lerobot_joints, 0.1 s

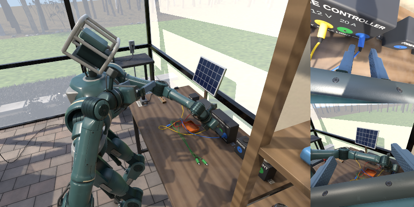R joints 15 68 49 139 -54 60 -5, 273 -206 1283, 52 85 -7, 84 -50 18, 110. L joints 73 -2 -78 54 -144 71 84, 663 -30 882, 61 3 -79, 33 -92 22, 29. Torso joints 363. Base. Camera 355 -821 1575, -4 85 -52, 100 1 -6
{"right_j1.pos": 15.2, "right_j2.pos": 67.8, "right_j3.pos": 48.6, "right_j4.pos": 139.3, "right_j5.pos": -54.1, "right_j6.pos": 60.1, "right_j7.pos": -4.9, "right_grip.pos": 100, "left_j1.pos": 73.2, "left_j2.pos": -2.1, "left_j3.pos": -77.9, "left_j4.pos": 54.5, "left_j5.pos": -144.0, "left_j6.pos": 70.8, "left_j7.pos": 84.1, "left_grip.pos": 26, "t1.pos": 363.0, "forward.pos": 0.0, "left.pos": 0.0, "turn_left.pos": 0.0}

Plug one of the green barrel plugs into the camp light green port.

{"right_j1.pos": 15.2, "right_j2.pos": 67.9, "right_j3.pos": 48.5, "right_j4.pos": 139.3, "right_j5.pos": -54.1, "right_j6.pos": 60.0, "right_j7.pos": -4.9, "right_grip.pos": 100, "left_j1.pos": 73.7, "left_j2.pos": 1.1, "left_j3.pos": -77.7, "left_j4.pos": 62.1, "left_j5.pos": -141.4, "left_j6.pos": 72.3, "left_j7.pos": 79.7, "left_grip.pos": 28, "t1.pos": 363.0, "forward.pos": 0.1, "left.pos": 0.0, "turn_left.pos": 0.0}
